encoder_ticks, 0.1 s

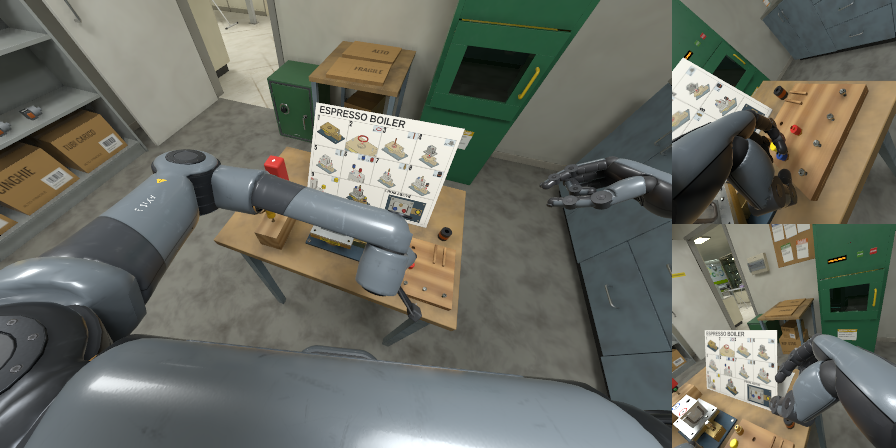R joints -19 52 40 109 -77 73 -165, 430 -365 1128, 10 76 -65, 99 -13 0, 8, tips 17 29 123, 25 63 125, 6 44 75, -13 40 66. L joints 70 28 -82 116 -146 75 -114, 355 -113 893, 8 11 -99, -76 65 1, 9, tips 17 -28 107, 26 -64 109, 6 -44 75, -13 -40 67. Torso joints 693. Base. Head 5 56. Camera 121 6 1435, 56 5 -83, 9 -100 0
1828,2635,2498,3287,1169,2883,175,8,17,29,123,25,63,125,6,44,75,-13,40,66,2846,2363,1110,3368,381,2904,751,9,17,-28,107,26,-64,109,6,-44,75,-13,-40,67,693,0,0,2048,2109,2685

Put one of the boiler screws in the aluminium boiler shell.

1828,2635,2498,3286,1169,2883,175,8,17,29,123,25,63,125,6,44,75,-13,40,66,2841,2360,1103,3360,372,2896,753,10,17,-28,107,25,-65,109,6,-44,75,-13,-40,67,693,0,0,2048,2109,2685
